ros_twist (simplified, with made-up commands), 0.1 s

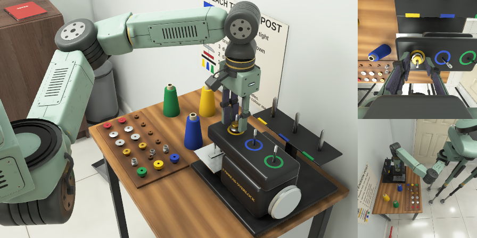R 699 50 174, 0 0 -100, -1 -100 0, 36. Base. Camera 220 -506 715, 40 70 -59, 85 -52 -3

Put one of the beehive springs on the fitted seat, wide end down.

twist: {linear: {x: 0.000, y: 0.000, z: 0.069}, angular: {x: 0.00, y: 0.00, z: 0.00}}
gripper: {position: 0.036}
cmd_vel: {linear: {x: 0.000, y: 0.000}, angular: {z: 0.00}}
